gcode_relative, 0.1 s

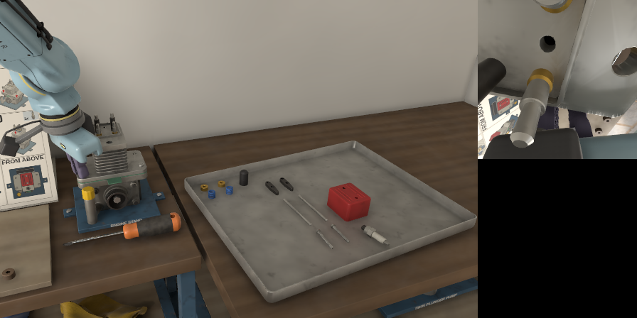R 544 -135 104, 8 -12 -99, -91 -42 -3, 9. Base. Camera -201 -146 507, 81 -33 -48, -36 -93 3

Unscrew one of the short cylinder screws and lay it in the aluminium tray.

G91 G1 X-1.3 Y0.7 Z-0.2 A-0.8 B1.7 C12.1 S0.2
